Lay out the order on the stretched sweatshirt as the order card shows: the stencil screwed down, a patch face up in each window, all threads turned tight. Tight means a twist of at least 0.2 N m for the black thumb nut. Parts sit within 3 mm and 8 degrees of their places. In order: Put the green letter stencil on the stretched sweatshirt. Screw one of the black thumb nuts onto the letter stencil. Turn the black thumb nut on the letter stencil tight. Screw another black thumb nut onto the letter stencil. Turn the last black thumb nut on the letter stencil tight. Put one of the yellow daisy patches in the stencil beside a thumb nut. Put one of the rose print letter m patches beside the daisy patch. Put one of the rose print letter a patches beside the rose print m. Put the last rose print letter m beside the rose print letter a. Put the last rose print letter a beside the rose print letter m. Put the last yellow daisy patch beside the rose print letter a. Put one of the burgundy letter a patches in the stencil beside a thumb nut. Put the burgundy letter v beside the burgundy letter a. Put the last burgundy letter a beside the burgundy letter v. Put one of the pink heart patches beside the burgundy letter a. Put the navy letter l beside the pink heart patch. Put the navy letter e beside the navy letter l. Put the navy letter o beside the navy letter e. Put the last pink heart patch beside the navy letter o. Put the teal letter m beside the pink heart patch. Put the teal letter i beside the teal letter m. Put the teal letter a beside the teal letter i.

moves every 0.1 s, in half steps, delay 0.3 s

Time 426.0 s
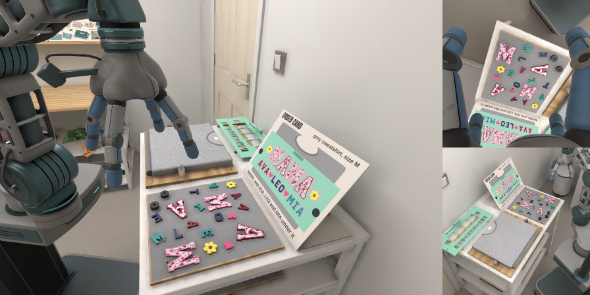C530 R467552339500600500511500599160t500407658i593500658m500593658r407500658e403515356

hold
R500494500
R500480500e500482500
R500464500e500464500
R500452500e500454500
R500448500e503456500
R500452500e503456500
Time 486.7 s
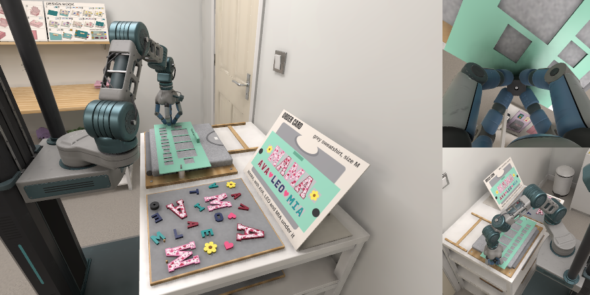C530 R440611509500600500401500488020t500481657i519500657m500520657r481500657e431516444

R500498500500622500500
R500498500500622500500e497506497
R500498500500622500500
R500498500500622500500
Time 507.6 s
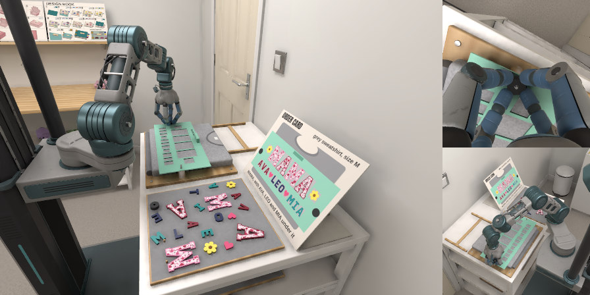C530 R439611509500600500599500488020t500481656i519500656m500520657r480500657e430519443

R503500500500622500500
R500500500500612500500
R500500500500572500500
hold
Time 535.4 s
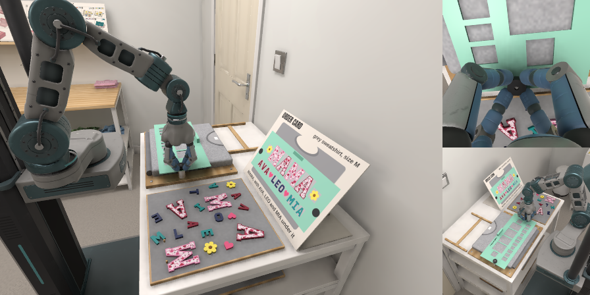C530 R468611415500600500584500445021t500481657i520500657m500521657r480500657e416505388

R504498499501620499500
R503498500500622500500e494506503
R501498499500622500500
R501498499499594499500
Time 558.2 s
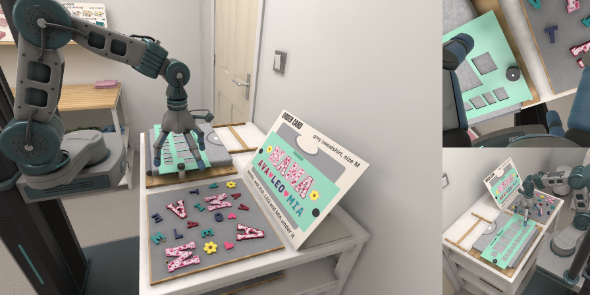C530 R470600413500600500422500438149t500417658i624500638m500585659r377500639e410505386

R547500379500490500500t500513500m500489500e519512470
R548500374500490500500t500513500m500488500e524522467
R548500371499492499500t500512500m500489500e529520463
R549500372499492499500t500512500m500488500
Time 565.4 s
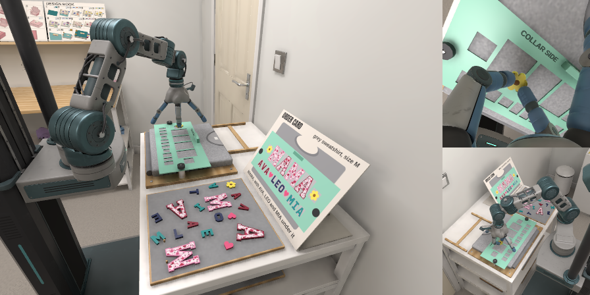C530 R455602488500600499518499402012t500485658i612500648m500516658r388500648e429514422

R495528521503494500500
R498520507
R500514500
hold
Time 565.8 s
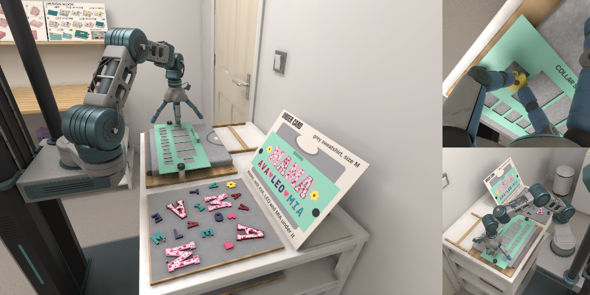C530 R451607502500600500529500404012t500485658i611500648m500516658r388500648e432520435

hold
hold
R499500501
R497502500
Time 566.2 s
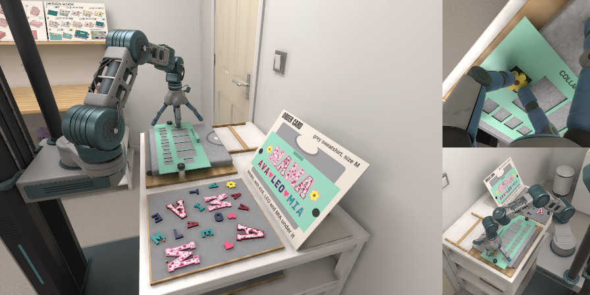C530 R451610502500600500529500404012t500485658i611500648m500516658r388500648e432522436

R499504499
R500506500
R500506500
R500506500
R500504500
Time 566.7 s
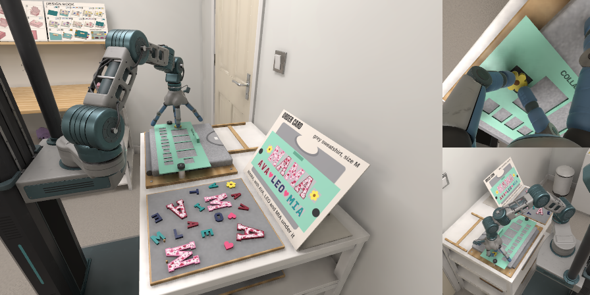C530 R451610502500600500529500404012t500485658i611500648m500516658r388500648e432522436

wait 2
Rt500503498i501500499m500495497r499500499
Rt500498499i506500496m500500499r494500496
Rt500493499i510500493m500505499r489500492
Rt500492500i510500492m500507500r489500491
Ri507500494m500507500
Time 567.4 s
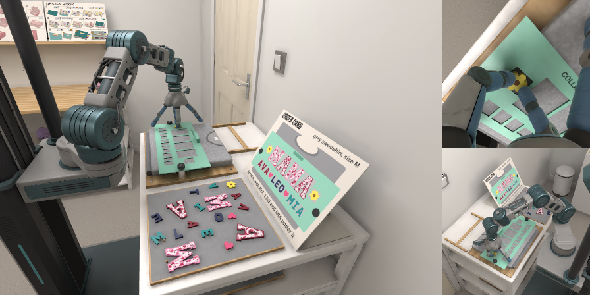C530 R451611502500600500529500404013t500485658i612500648m500516658r388500648e432522436

hold
Rt500499500m500502500
hold
R500498500
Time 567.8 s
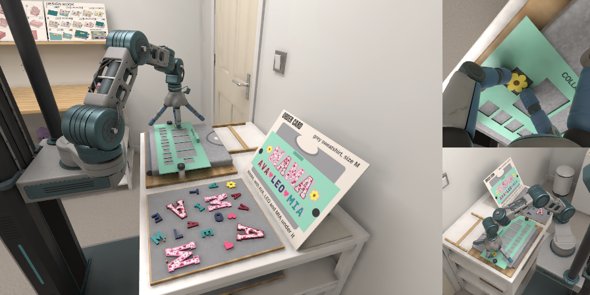C530 R451611502500600500529500404024t500478657i621500641m500521657r378500640e432522436

hold
R500492500
R500484500
R505478493
R508478482
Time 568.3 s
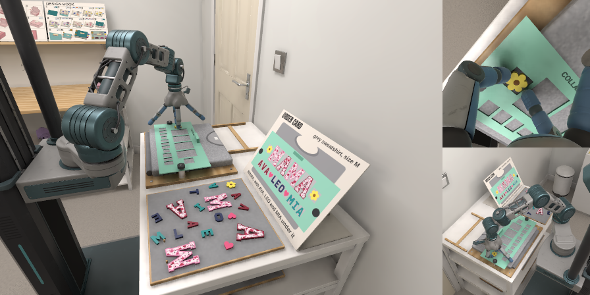C530 R451611502500600500529500404028t500476657i624500639m500524657r376500638e432522436

R518476457
R528470432
R542472406
R551482384499498501500e487474417
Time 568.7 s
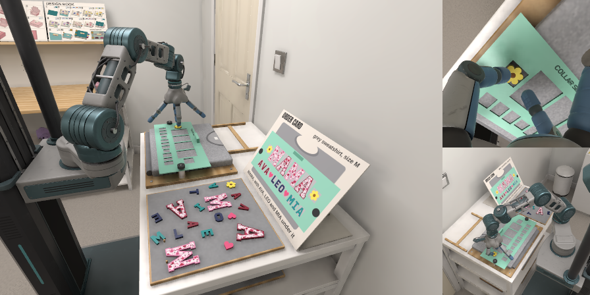C530 R452607499500600500530500404028t500476657i624500639m500524657r376500638e431520434

R558492370e484480417
R558498367
R558500367
R559500366
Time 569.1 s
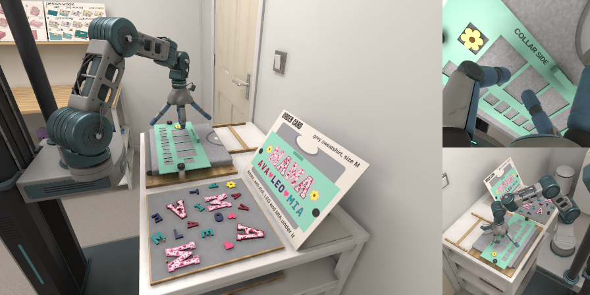C530 R461602478500600500530500405028t500476657i624500639m500524657r376500638e429514420

R561500364499500499500
R559500366
R558500367
R559500366499498501500e500504452
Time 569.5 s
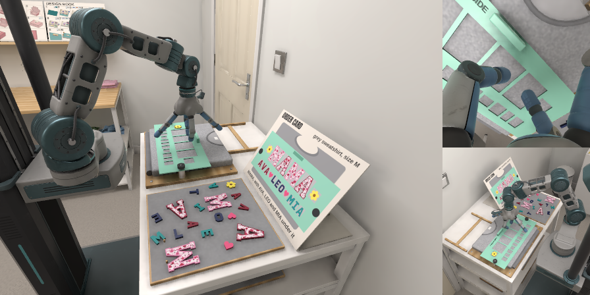C530 R473602449500600501531501405028t500476657i624500639m500524657r376500638e426510404

R559504366
R559510366
R558524370
R555540375499500499500
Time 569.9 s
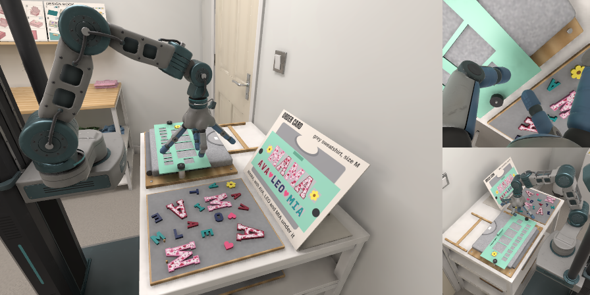C530 R486602420499600501532501405028t500476657i624500639m500524657r376500638e426509392

R547548393
R535548420e530532473
R524540449
R511528474
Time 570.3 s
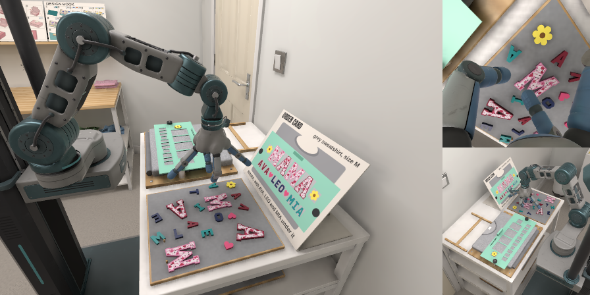C530 R497608393499600501532501405028t500476657i624500639m500524657r376500638e432512383

R505516493
R501506501
hold
hold
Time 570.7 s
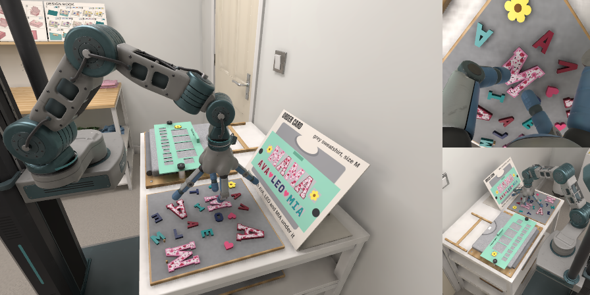C530 R501616383499600500532501405028t500476657i624500639m500524657r376500638e437517379

R500504500t500493500m500506500
R500508500t500492500m500508500
R499510501
R500512503
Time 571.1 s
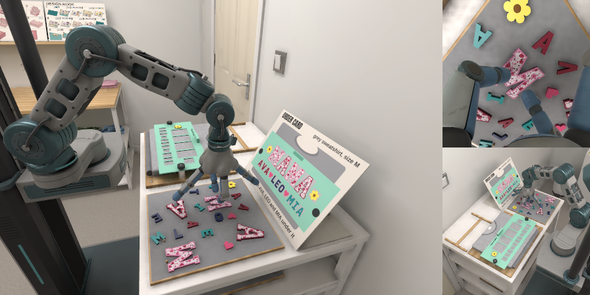C530 R501616383500600500532500405029t500476657i624500639m500524657r376500638e437517379

R500514503
R500514500
R500510500
R500508500
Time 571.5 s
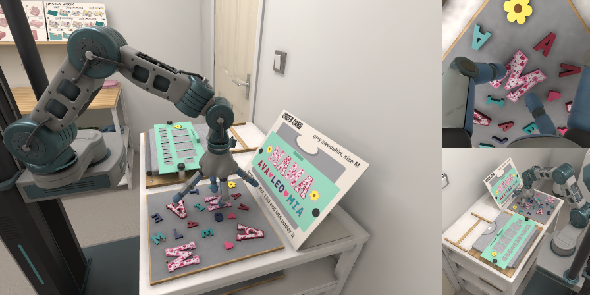C530 R501618384500600500532500405044t500469657i624500639m500531657r376500638e438518379

hold
hold
hold
Rt500505500m500496500
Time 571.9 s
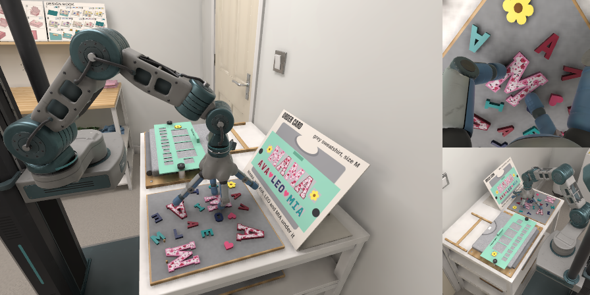C530 R501620384500600500532500405044t500469657i624500639m500532657r376500638e439519379

hold
Rt500505500m500496500
Rt500505500m500496500
Rt500505500m500496500
Rt500503500m500501500
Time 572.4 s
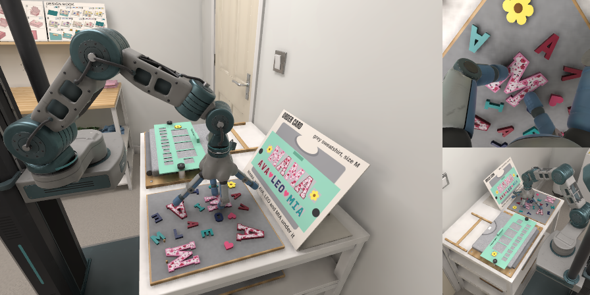C530 R501621384500600500532500405037t500472658i624500639m500529657r376500638e439519379

Rt500503498i499500501m500495498r501500501
Ri497500503r504500503
Ri496500504r505500504
Ri496500504r505500505
R500500500i496500503r507500505
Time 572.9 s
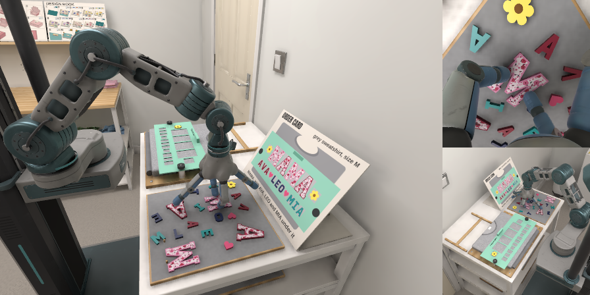C530 R501620384500600500532500405034t500475658i624500639m500528658r376500638e439519379

Rr507500505
R500492500
R500480500i495500503r503500502
R498462504i494500504
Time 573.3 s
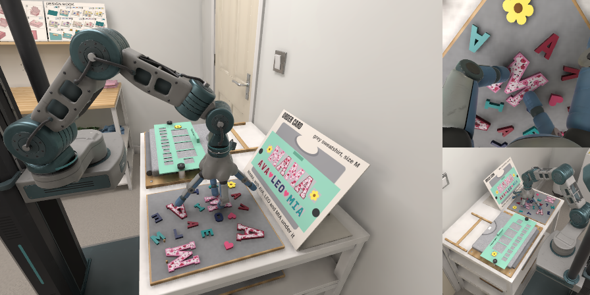C530 R501621384500600500532500405034t500475657i618500643m500528657r384500645e439519379

R495442510
R487434528
R476434554
R465450583
